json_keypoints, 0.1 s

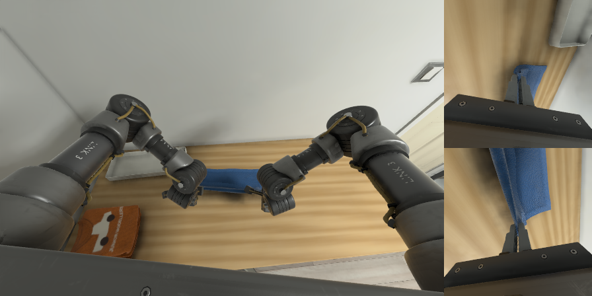R 434 -148 52, 50 1 -86, 86 0 50, 5. L 434 148 51, 51 0 -86, 86 0 51, 5. Base. Head 5 50. Camera 127 7 706, 64 5 -77, 9 -100 0
{"right": {"points": [374.0, -148.4, 155.6, 423.6, -147.8, 45.6, 445.2, -147.7, 58.1]}, "left": {"points": [372.7, 147.8, 154.3, 444.4, 147.7, 57.3, 422.8, 147.7, 44.5]}, "base": [0.0, 0.0, 0.000], "head": [0.086, 0.874]}

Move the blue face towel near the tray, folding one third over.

{"right": {"points": [359.1, -148.5, 140.9, 412.8, -148.9, 33.1, 429.9, -148.9, 43.5]}, "left": {"points": [357.6, 147.9, 140.4, 430.5, 148.0, 44.3, 409.8, 147.9, 31.7]}, "head": [0.087, 0.873]}
